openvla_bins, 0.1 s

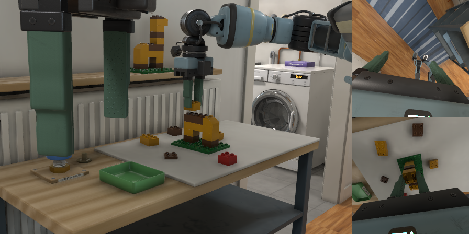R 46 -40 1105, -2 98 20, 66 -14 74, 30. L -63 0 305, -3 98 20, 16 -19 97, 110. Base. Camera 1103, 3 -98 -20

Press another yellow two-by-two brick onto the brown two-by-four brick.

128 128 128 128 128 128 0 128 128 128 128 128 128 255 128 128 128
